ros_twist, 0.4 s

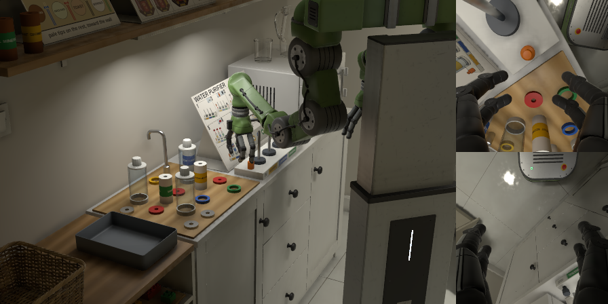R 366 -130 971, 0 0 -100, 0 100 0, 126, tips 18 -74 147, 18 74 147, -18 74 147, -18 -74 147. L 468 293 891, 0 0 -100, -99 -14 0, 75, tips 18 50 147, 18 -41 144, -18 -38 140, -18 39 141. Base. Camera -1525 891 1749, 89 -25 -38, -27 -96 -1

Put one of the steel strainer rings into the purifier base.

right_twist: {linear: {x: 0.000, y: 0.000, z: 0.000}, angular: {x: 0.00, y: 0.00, z: 0.00}}
right_gripper: {position: 0.126}
right_thumb: {thumb_x: 0.000, thumb_y: 0.000, thumb_z: 0.000}
right_index: {index_x: 0.000, index_y: 0.000, index_z: 0.000}
right_middle: {middle_x: 0.000, middle_y: 0.000, middle_z: 0.000}
right_ring: {ring_x: 0.000, ring_y: 0.000, ring_z: 0.000}
left_twist: {linear: {x: -0.053, y: 0.095, z: 0.041}, angular: {x: 0.00, y: 0.00, z: -0.12}}
left_gripper: {position: 0.050}
left_thumb: {thumb_x: 0.000, thumb_y: -0.030, thumb_z: -0.032}
left_index: {index_x: 0.000, index_y: 0.022, index_z: -0.020}
left_middle: {middle_x: 0.000, middle_y: 0.013, middle_z: -0.005}
left_ring: {ring_x: 0.000, ring_y: -0.019, ring_z: -0.012}
cmd_vel: {linear: {x: 0.000, y: 0.000}, angular: {z: 0.000}}
